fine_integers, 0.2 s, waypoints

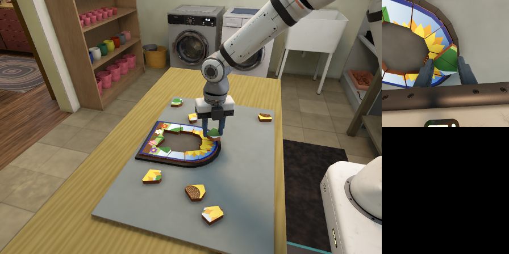R 526 -86 67, 0 0 -100, -90 -44 0, 41. Camera 423 511 539, 23 -77 -60, -96 -28 -1
52558,-8649,6730,26620,-16669,24,4092

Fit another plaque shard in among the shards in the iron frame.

54784,-7775,6651,29305,-11284,46,3709
